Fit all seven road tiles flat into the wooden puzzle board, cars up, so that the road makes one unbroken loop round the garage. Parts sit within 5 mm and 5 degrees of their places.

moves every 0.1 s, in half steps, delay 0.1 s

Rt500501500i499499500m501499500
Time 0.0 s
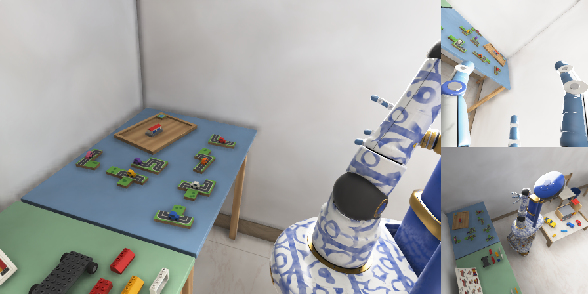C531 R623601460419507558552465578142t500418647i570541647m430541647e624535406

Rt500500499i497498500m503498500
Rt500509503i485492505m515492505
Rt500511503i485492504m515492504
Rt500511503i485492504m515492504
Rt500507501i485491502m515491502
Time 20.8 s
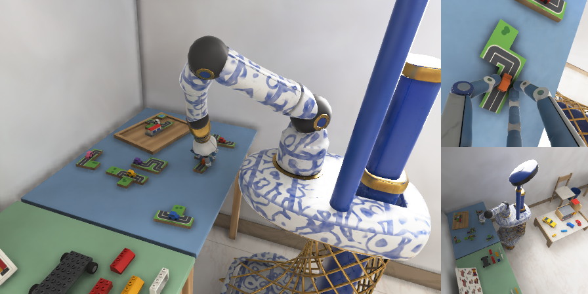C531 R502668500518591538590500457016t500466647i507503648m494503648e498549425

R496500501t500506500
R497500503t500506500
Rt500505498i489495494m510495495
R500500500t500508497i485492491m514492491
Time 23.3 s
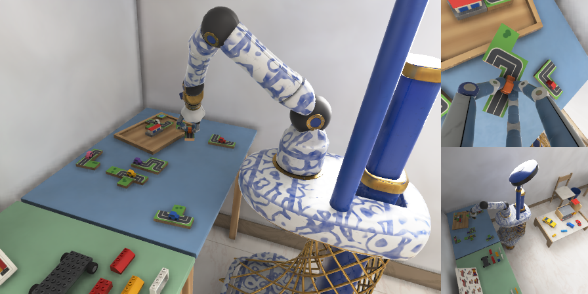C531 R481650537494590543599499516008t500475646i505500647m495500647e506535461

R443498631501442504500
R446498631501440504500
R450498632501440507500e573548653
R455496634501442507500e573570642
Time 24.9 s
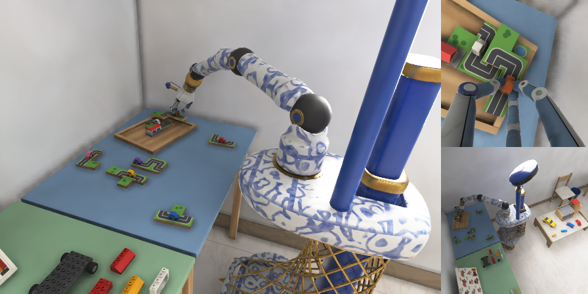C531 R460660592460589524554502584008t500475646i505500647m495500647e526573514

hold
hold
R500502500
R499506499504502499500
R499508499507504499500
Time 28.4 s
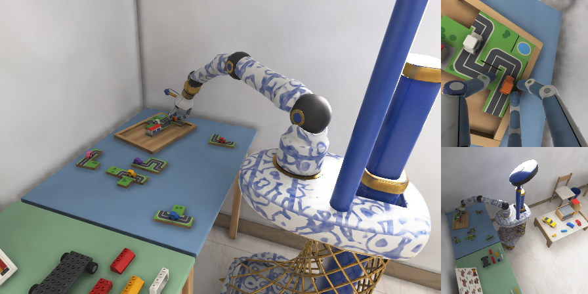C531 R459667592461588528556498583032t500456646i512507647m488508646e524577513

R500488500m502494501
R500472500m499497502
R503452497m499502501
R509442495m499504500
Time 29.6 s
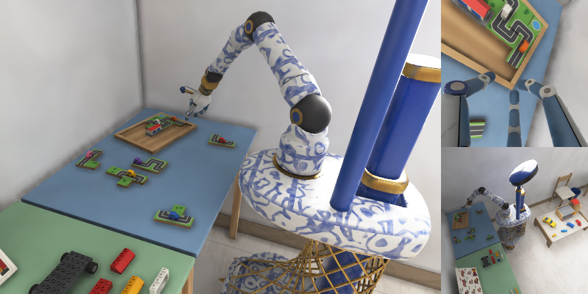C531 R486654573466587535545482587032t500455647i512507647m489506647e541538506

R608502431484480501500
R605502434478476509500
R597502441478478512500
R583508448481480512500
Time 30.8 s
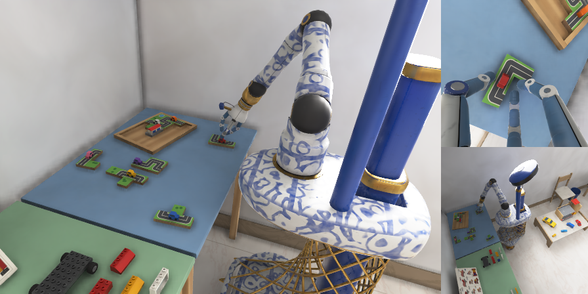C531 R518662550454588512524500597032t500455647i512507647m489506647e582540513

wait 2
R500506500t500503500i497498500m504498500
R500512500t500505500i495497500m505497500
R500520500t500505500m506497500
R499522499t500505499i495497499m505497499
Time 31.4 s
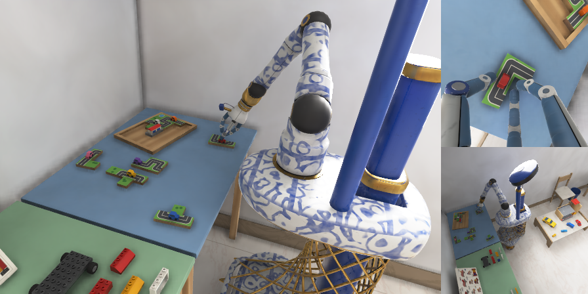C531 R518663550454588512524500597025t500458647i509505647m492504647e582542514

R500520500t500506499i495497499m504498499
R500514500t500505500
R500510497t500504500
R499504496t500504500
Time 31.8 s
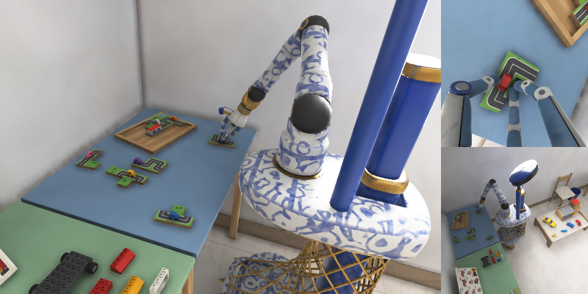C531 R518667550454588512524500597017t500465646i507503648m494502648e582545516

R499502493t500505500i497499499
R497500494t500505500
Rt500505500
Rt500505500
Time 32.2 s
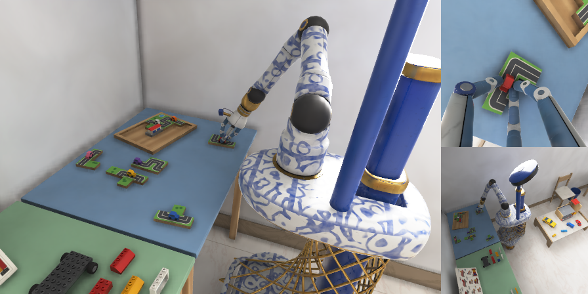C531 R518668549454588512524500597014t500470646i507503648m494502648e582545516

R501500499t500505500
Rt500501500
Rt500505498i490495494m510495494
Rt500511495i482491488m517491488
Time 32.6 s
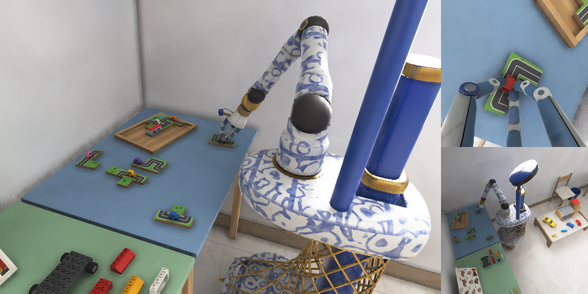C531 R518668549454588512524500597011t500474646i506503648m494502648e582544516

Rt500515494i478488484m522488484
Rt500514494
R499496499t500514494i478489484m522489484
R499482499t500515494m523489484
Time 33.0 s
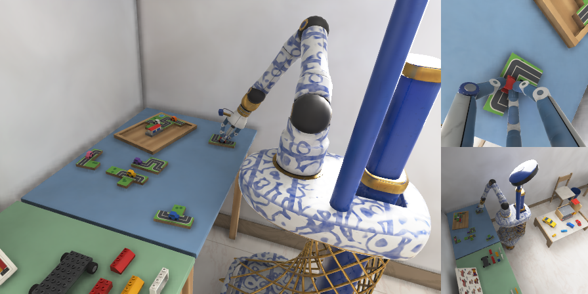C531 R518668549454588512524500597008t500475646i505501647m495501647e582544516

R500464500
R500444500
R500432500
R500438500
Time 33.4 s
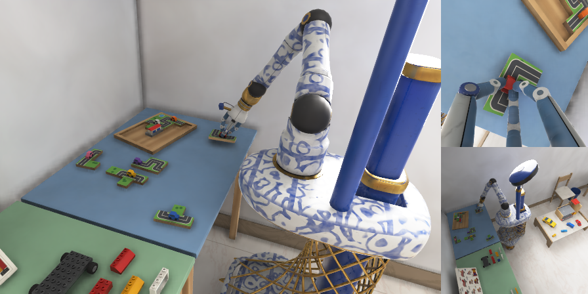C531 R518657549455588512524499597008t500475646i505501647m495501647e582536510

R500452500
R499474501
hold
R500500500
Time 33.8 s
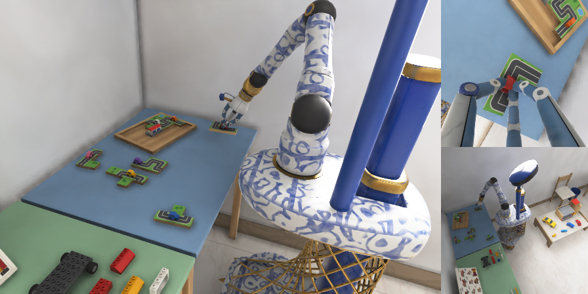C531 R518651549455588512524500597008t500475646i505501647m495501647e582532506

hold
B501499500
B505497500
B512493500
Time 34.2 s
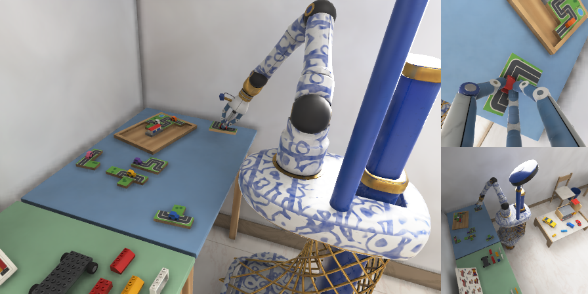C531 R517651549454588512524500597008t500475646i505501647m495501647e581532507

B520488499
R499500501 B529483499
B536478500
B541475500
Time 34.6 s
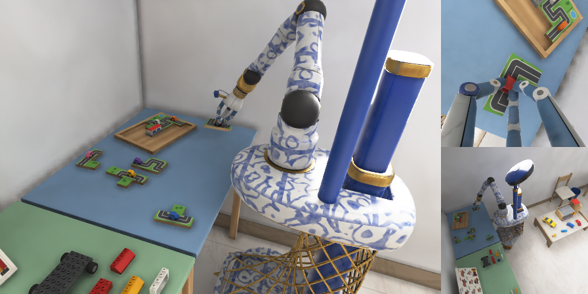C531 R509651559454588512524500597008t500475646i505501647m495501647e573532517

B544473499
B546472499
B547472500
B545474500
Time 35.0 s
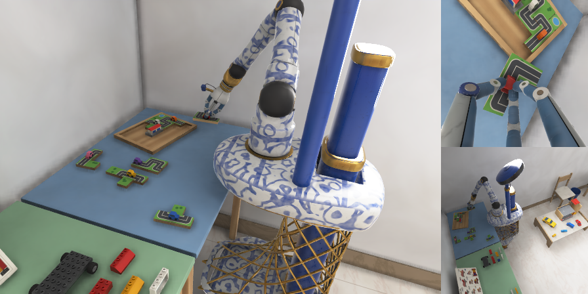C531 R494651576455588512525500597008t500475646i505501647m495501647e558532534

B541476499
B536479499
B529482500
B521487500
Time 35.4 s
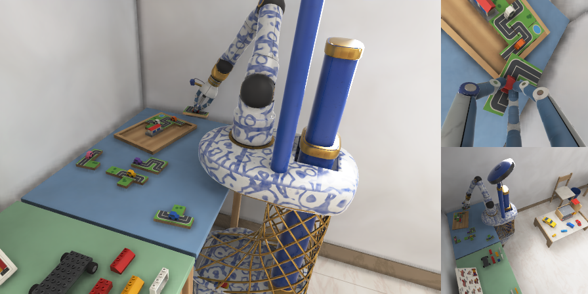C531 R483651590455588512525500597008t500475646i505501647m495501647e547532547

B512493500
hold
hold
hold
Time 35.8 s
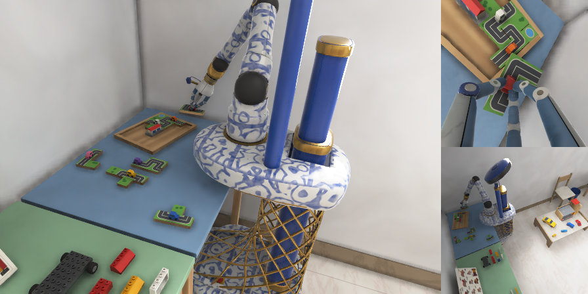C531 R481651592455588512525500597008t500475646i505501647m495501647e544532549

hold
hold
hold
R496500496500496500500
R489500485500490500500
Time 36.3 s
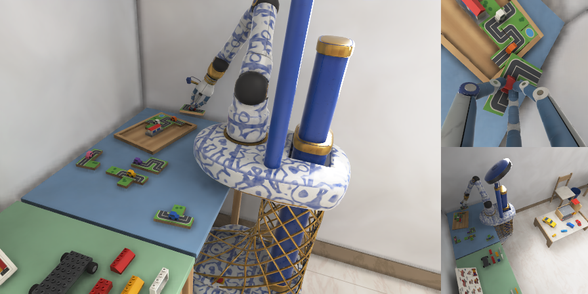C531 R480651592455588512524500597008t500475646i505501647m495501647e544532550

R473498465500476500500
R456498443501460501500
R440500422501444501500
R429500408500434500500
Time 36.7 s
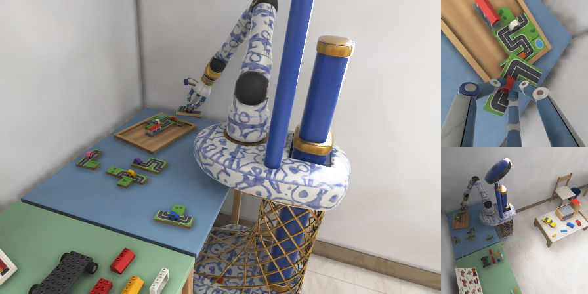C531 R474651583453588502503499600008t500475646i505501647m495501647e542532551

R427500399499428501500
R427498396499426501500
R429498396499426501500
R429500396499428501500
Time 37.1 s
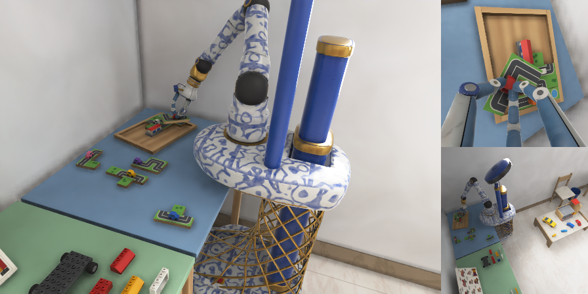C531 R458651561458588479453499588008t500475646i505501647m495501647e532535553

R438504405499436501500
R450510419499446501500
R466522445499462501500
R480532467499478501500
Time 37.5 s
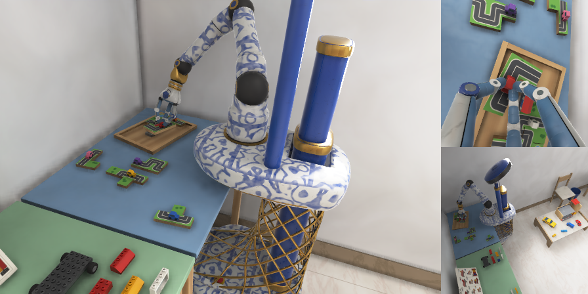C531 R447653542470588462420499560008t500475646i505501647m495501647e519540556

R492532486500490500500
R497526497
R500516500
R500508500
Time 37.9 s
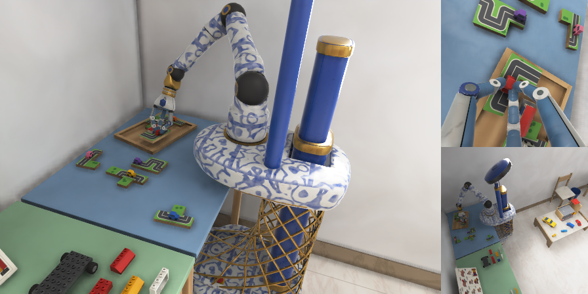C531 R445659540473587460416499554008t500475646i505501647m495501647e516544558

hold
hold
hold
R500500500
R499504501499500501500
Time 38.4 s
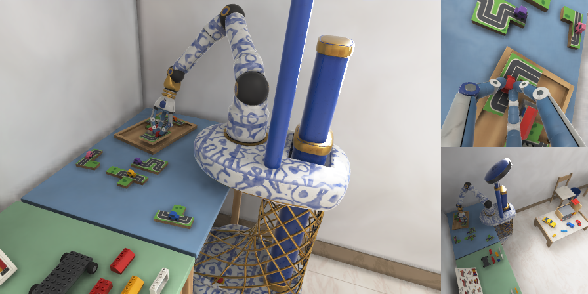C531 R445660539473588460416499554008t500475646i505501647m495501647e516544558

R499508501
R499510501
R499510501500498500500
R500510500
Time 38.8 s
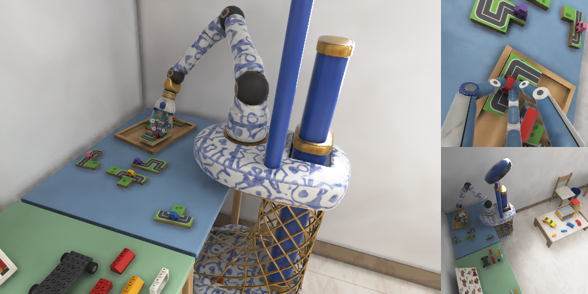C531 R444662540473587459416499554008t500475646i505501647m495501647e515547559

R500510500
R500510500e501512507
R500510500
R500510497
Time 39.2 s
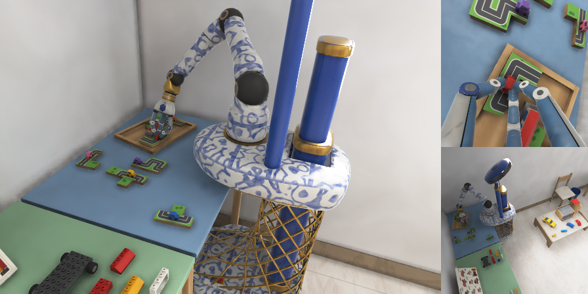C531 R444664540473587459416499553008t500475646i505501647m495501647e515548560

R502510496
R502508496
R500506497
hold
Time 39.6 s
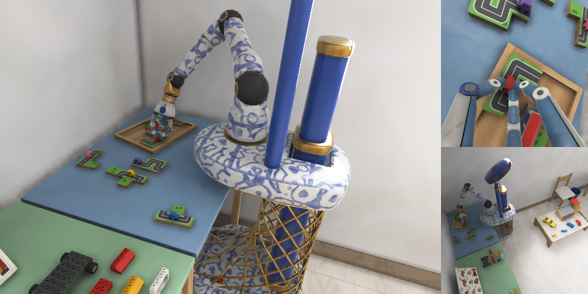C531 R444666539473587459416499554008t500475646i505501647m495501647e514550560

R500502500
hold
hold
hold
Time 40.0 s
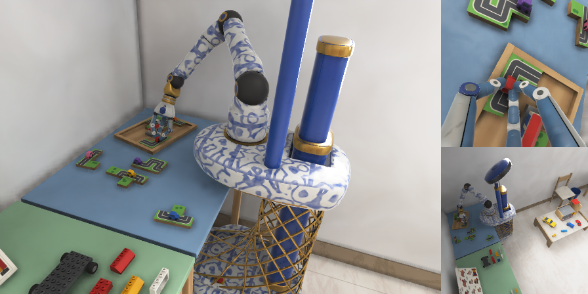C531 R444666539473587459416499554008t500475646i505501647m495501647e514550561

Rt500490500i504504500m496504500
Rt500491500
Rt500491500i504504500
Rt500488500i504503500m496503500
R500500500t500487501
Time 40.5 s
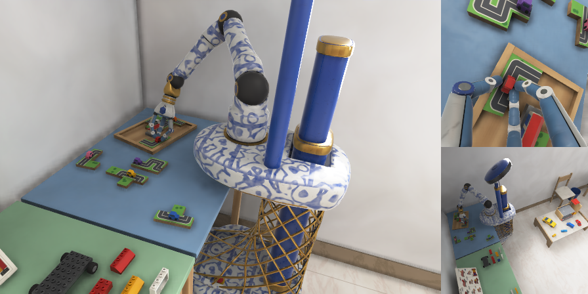C531 R444666539473587459416499554020t500466646i509505647m491505647e514550561

Rt500491501
Rm499501500
hold
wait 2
R500486500
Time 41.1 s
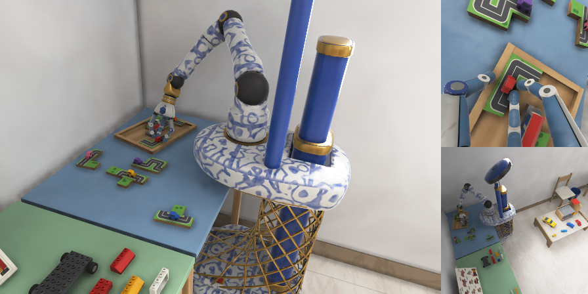C531 R444666539473587459416499554032t500455647i511506646m489506647e514550561

R500470500
R500454497500502500500
R499446490500508497500
R495454474505522493500
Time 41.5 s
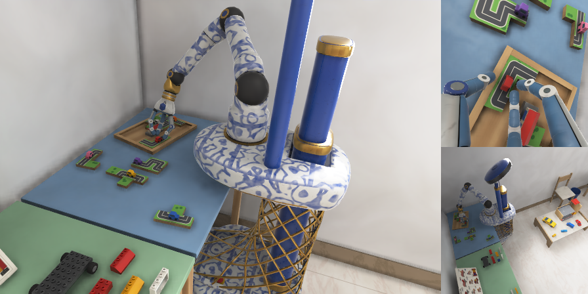C531 R444659539472587460416499555032t500455647i511506646m489506647e516543557

R488470457509538489500
R484486436512558486500
R482496421513574488500
R482498416510584491500
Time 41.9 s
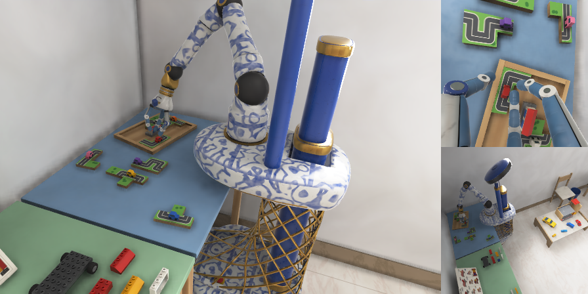C531 R442654529469592475439500579032t500455647i511506646m489506647e505528540

R484498414506586495500
R485498413500584500500
R487500414498582504500
R491504425500574508500
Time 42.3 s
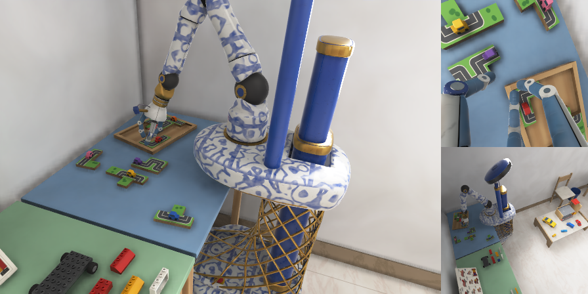C531 R438654512463593499495500600032t500455647i511506646m489506647e490520514

R493508439502560509500
R498520459503540506500
R498530474501522504500
R498532489500510503500
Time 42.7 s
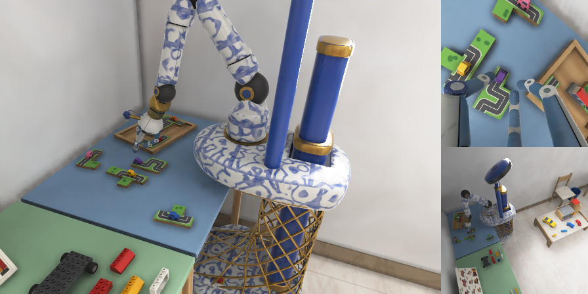C531 R437657501461591514533500594032t500455647i511506646m489506647e481523504

R499524496
R501516499
R500508500
hold
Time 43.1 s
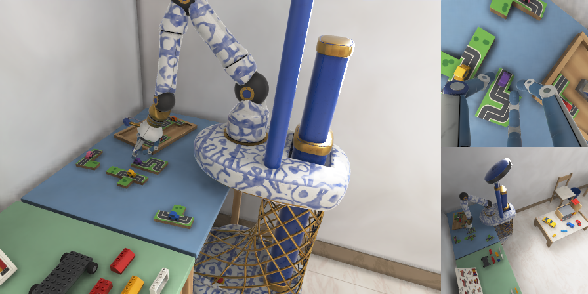C531 R437661500460591515536500593032t500455647i511506646m489506647e477526505

R500500500
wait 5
R499500499
hold
hold
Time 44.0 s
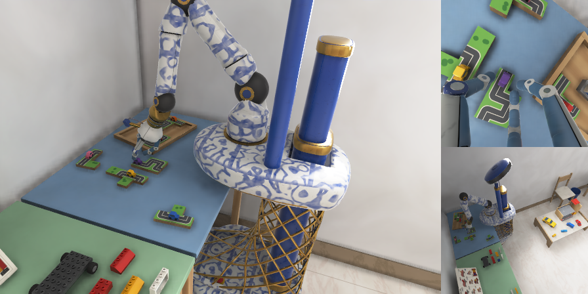C531 R436662500460591515536500593032t500455647i511506646m489506647e477527505

hold
R499506501t500505500i496498500m504498500
R497514500
R497520500t500505500i496498500m505497500
R499522499t500505500i495497500m505497500
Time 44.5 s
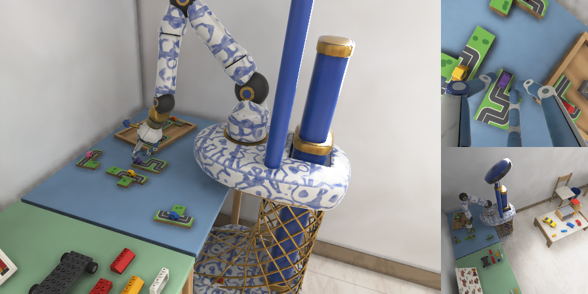C531 R436663500460591515536500593026t500458647i509505647m491505647e476528506

R500520500t500505500
R500514500t500505500i496498500
R499508499t500505500m503499499
R497504494t500505500i497499499
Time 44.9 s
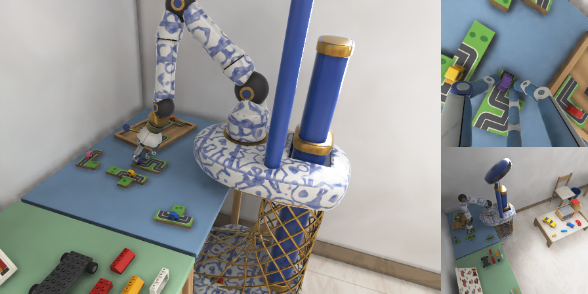C531 R436667500460591515536500593018t500464647i507503648m493503648e473532508

R497502494t500506500
R497500494t500506500
Rt500506500
R500500497t500506500
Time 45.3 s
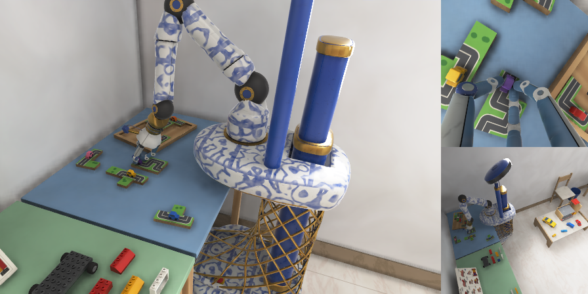C531 R435668499460591515536500593013t500471647i506503648m493503648e472533507

Rt500501499i496499498m504499498
Rt500509496i486492491m514493491
Rt500517492i476487482m524487482
Rt500522489i470484475m530484475
Rm529485476
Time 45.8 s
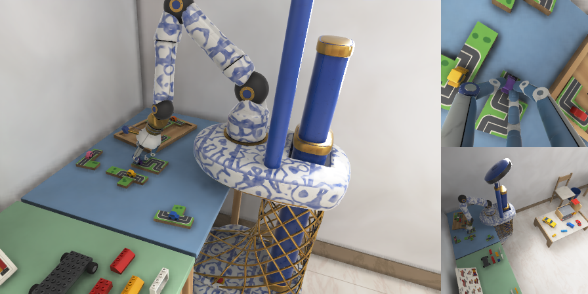C531 R435668498460591515536500593008t500476646i505502647m495501647e472533507

Rt500521490
R500496500
R500482500
R500466500
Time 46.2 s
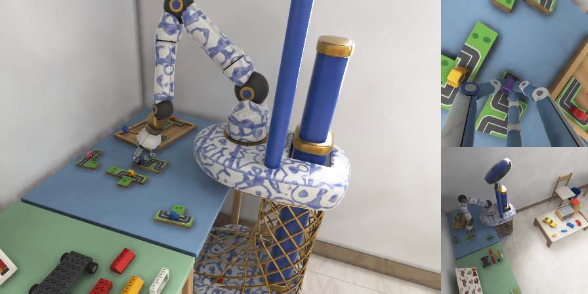C531 R435667498460591515536500593007t500476645i505501647m495501647e473531506

R500444503i472485476
R500428506500504500500
R496426517500514497500
R490436534500526497500
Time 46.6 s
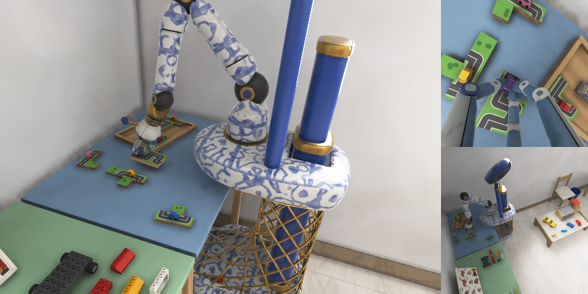C531 R435657499460590515537500593007t500476645i505501647m495501647e481523502

R482460554499542499500
R478482574499554499500
R476494587500562497500
R476498592500568497500
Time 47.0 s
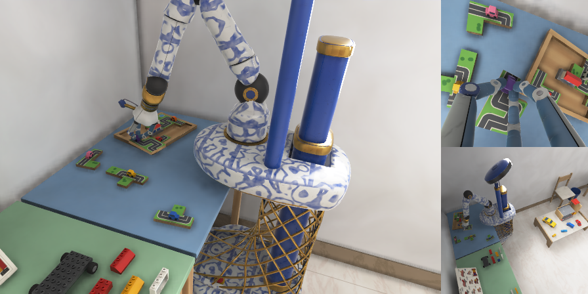C531 R432648512468591526565501576007t500476645i505501647m495501647e486518492

R478500607499576496500
R479500619497584497500
R480500627496588498500
R482500631496590498500
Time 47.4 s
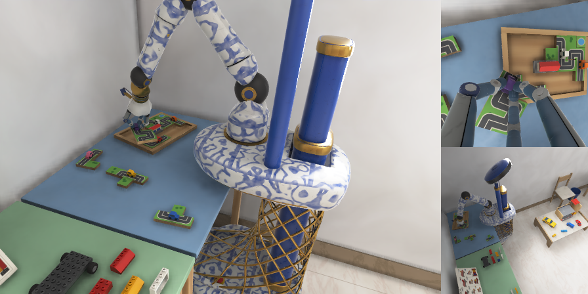C531 R428648532486592536593499537007t500476645i505501647m495501647e481522501

R484500634496590498500
R487502628497586500500
R492512610497572500500e476568571
R495522589499556501500e486568570
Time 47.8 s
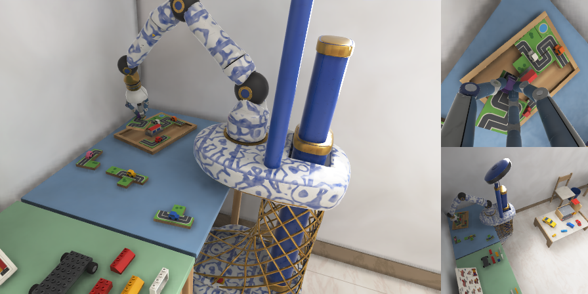C531 R426648562513594533594498467007t500476645i505501647m495501647e474538521

R498530557501536501500e492556556
R500534527501518501500
R500528508
R499518501
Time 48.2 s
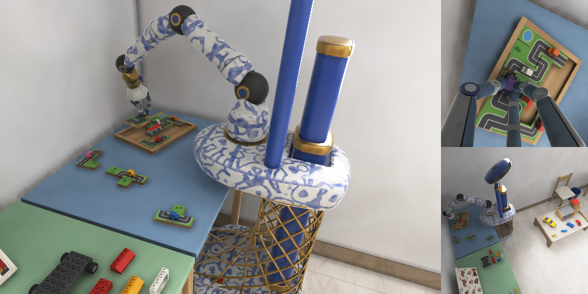C531 R426655572520594528584498446007t500476645i505501647m495501647e472547529

R499510499
hold
R500502500
R500500500
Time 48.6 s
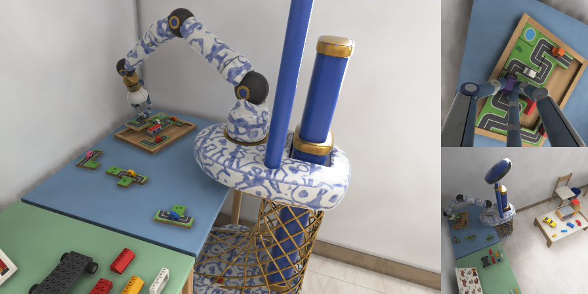C531 R425657573520594529584498447007t500476645i505501647m495501647e471548529

hold
hold
R500500500
R500504500499500496500
R499508501
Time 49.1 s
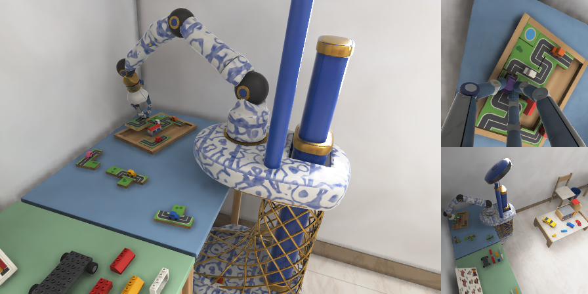C531 R425657573520594529585499447007t500476645i505501647m495501647e471548529

R499510501499500496500
R499510501
R500508500
R500508500
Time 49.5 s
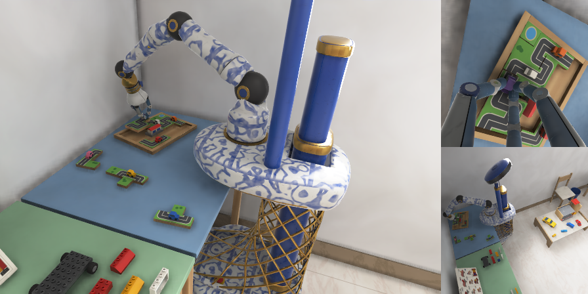C531 R425659573523593528584496447007t500476645i505501647m495501647e470551530

R500510500
R500510500
R500510500
R500508500
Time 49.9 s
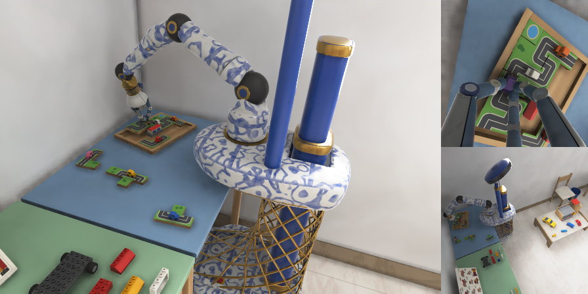C531 R425661573523593528584495447007t500476645i505501647m495501647e469552530

R500508500
R501508501
R503506503
R504504502
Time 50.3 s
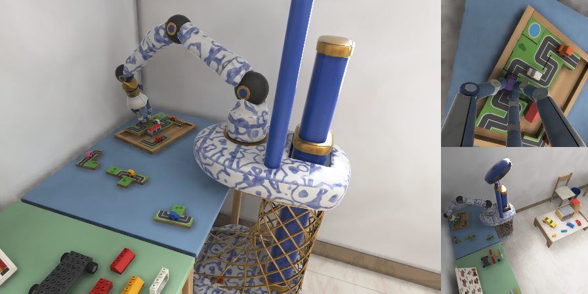C531 R425663573523593528584496447007t500476645i505501647m495501647e469553530

R503504500
R501506501
R500510500500502500500
R500510500
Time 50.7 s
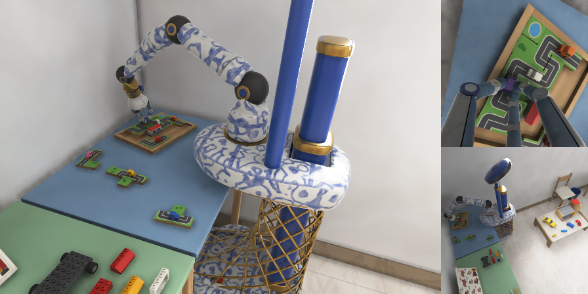C531 R426665573523593528584496446007t500476645i505501647m495501647e469555531

R500506500
hold
hold
hold
R500496500501502499500
